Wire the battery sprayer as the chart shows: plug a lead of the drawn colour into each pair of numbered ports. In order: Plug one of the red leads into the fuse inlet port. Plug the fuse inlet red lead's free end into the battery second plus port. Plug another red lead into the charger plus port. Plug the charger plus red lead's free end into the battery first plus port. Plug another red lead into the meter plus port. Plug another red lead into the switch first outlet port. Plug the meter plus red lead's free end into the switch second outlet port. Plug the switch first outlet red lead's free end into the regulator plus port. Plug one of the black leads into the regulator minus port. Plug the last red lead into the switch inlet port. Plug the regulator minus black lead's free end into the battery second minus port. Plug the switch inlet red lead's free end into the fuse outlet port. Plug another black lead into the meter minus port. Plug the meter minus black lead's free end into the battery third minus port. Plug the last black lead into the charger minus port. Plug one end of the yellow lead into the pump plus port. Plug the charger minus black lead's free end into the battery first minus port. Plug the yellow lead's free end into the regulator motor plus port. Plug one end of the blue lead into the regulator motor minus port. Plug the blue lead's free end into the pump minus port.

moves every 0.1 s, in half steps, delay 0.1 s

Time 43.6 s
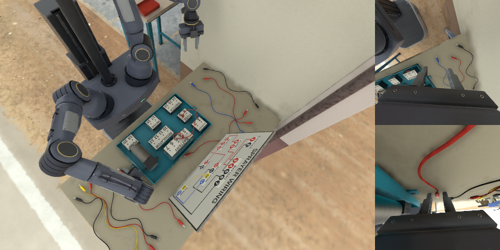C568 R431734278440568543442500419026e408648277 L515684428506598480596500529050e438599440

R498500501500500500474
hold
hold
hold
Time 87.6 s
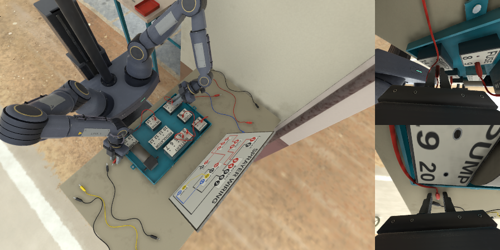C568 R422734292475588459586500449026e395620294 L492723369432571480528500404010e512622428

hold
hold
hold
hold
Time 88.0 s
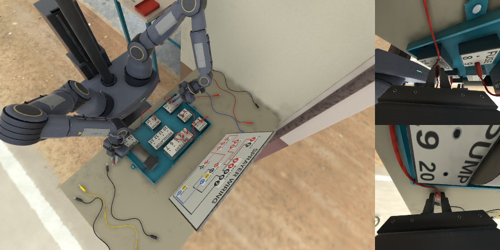C568 R422734292475588459586500449010e395620294 L492723369432571480528500404010e512622428

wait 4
L500518500
L500508500
L500500500
R499500503 L500498500
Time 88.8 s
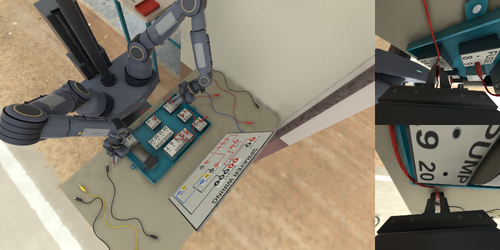C568 R422734292475588459586500448010e395620294 L492723369433571480529500404010e512621428

hold
hold
hold
hold
hold
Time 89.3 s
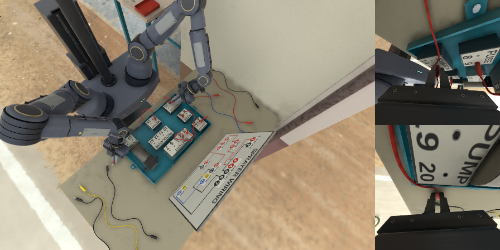C568 R422734292475588459586500449010e395620294 L492723369434572480529500404010e511621428

hold
hold
hold
L500498500500500500510
L500498500500500500507
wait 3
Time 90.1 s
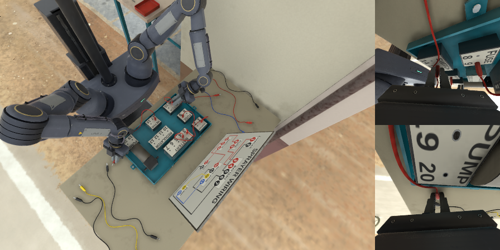C568 R422734292475588459586500449010e395620294 L492723369434572480529500404017e511621428

hold
R499492503 L502490503
R502474508503500498500 L507474505
R509450516509504492500 L515454506502500495500
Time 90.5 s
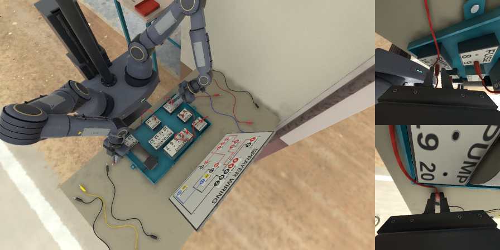C568 R422732292476588460586500449010e393618296 L493720370434572480529500404017e510619429

R519432526518508487500 L518438508504500486500
R532426540527510483500 L526430509506500478500
R544430553530512481500 L535428505508498470500
R557444564531512478500 L550442499510498465500
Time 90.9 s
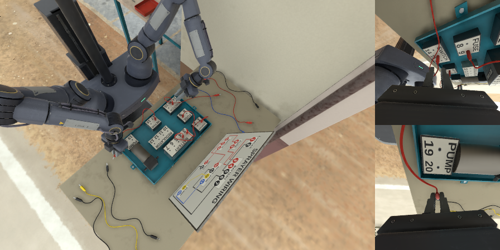C568 R429717300484596476582500443010e380609307 L499706371446582483529500404017e498610433

R564462572531512478500 L566466495512500464500
R566474573531512478500 L576488489512500464509
R567476575530512476500 L582496486512500464500
R568476579531512473500e501506490 L582496486512500464500
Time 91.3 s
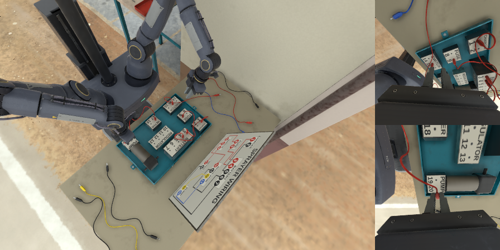C568 R443710315499600499577500436010e379608308 L515702369470595490529500404017e495608432

R568476579529512474500 L582498486511500462500
R567478577529512474500 L579498485511500462500
R569478578528512473500 L582498486512500461500
R567478577527512471500 L582498486511500462500
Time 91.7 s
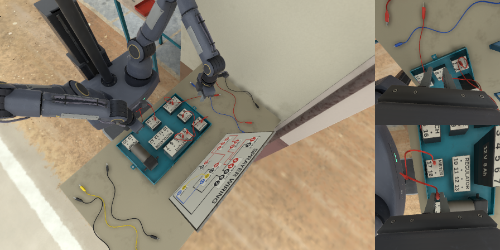C568 R457705332519597518571500429010e380609306 L532702366496600499530500404026e496609426

R568478579527512471500 L582498486511500462500
R568476579527512471500 L580504487511500462500
R567478577525512472500 L577510486512500464500
R567478577524512470500 L573522486512500464500
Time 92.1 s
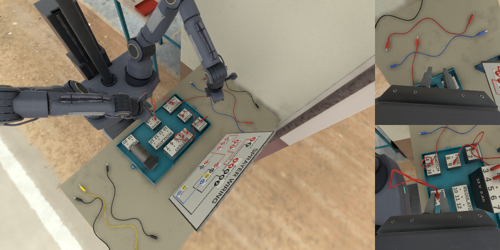C568 R472700348540586533564500423010e386611304 L550703363523597507529500404026e499611418

R567478577524512470500 L565538489512498464500
R560496570523512468500 L552544491509500467500
R548532556523512468500 L538538494506500478500
R528564537520510470500 L522524499505500488500
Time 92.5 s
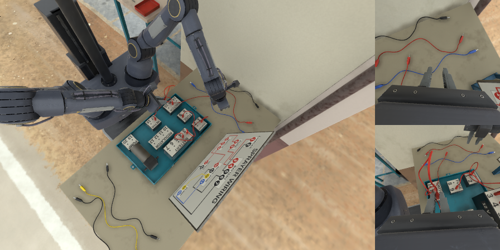C568 R485701362560568542557500418010e398612305 L561711360543589513530500405026e502615408

R510580517516508475500 L509510500502500495500
R498574504511506482500
R494558501
R494538501
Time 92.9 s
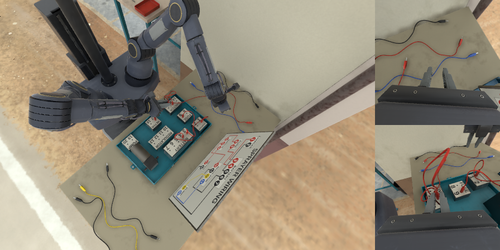C568 R486715364570556544553500416010e415619303 L563712360545588514530500405026e503615407

R497516502
hold
R498500501
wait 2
R498500501502500499500 L494506517502500495500
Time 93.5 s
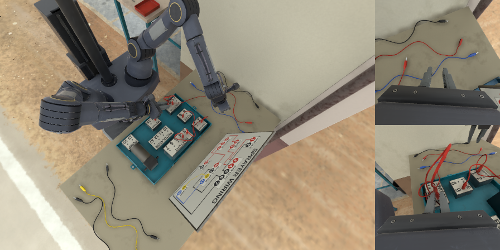C568 R486717364570556544554500416010e417621303 L563712360545588514530500405026e503615407

R498504501502500496500 L488514536505502488500
R498506501 L484522557508502477500
R498508501 L482528570508504470500
R500508500 L478532583510504465500
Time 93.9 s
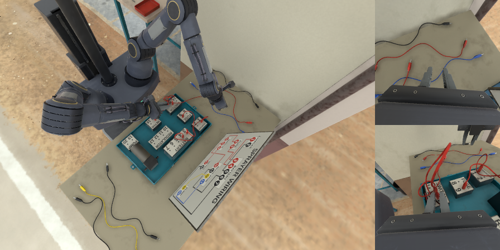C568 R486718364571555545554500416010e418622301 L561716369555582517529500404026e499612407

R498510501 L478536588511504462500
R498510501 L480538583511504462500
R498512501 L485540571508504466500
L493538545505504476500
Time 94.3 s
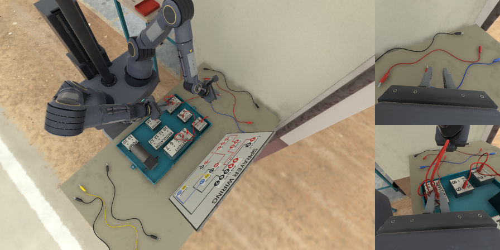C568 R486720364571554545554499416010e420624301 L556724386575563520526500403026e499615399

L502536524502502487500
L503524510
hold
hold
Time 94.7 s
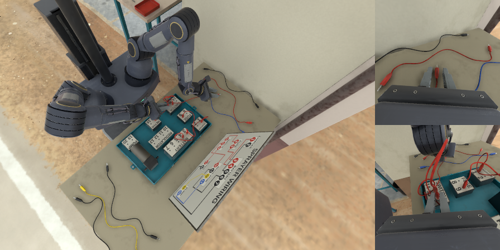C568 R486720364571554545554499416010e419624300 L556730391580556520524500403026e504621395

hold
R498504501501500502500
R498498501502500499500
R501494502503500494500
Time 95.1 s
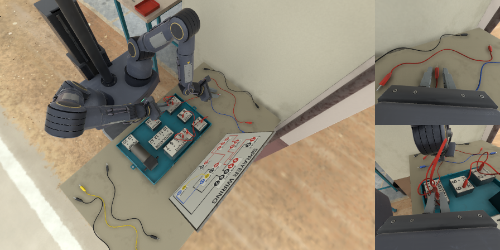C568 R486720364571554546554500416010e419624300 L557730391580556520524500403026e503621395

R502494503506500490500
R499502503507500492500
R498506501
R498512501
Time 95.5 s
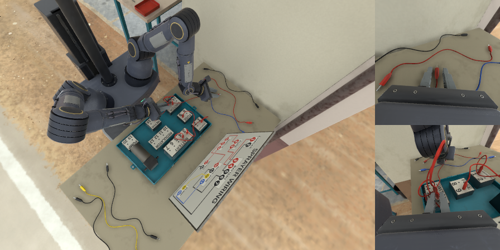C568 R486719364574548547554500416010e420628297 L557730391580556520524500403026e503621395

R498514501
R498516501
hold
hold
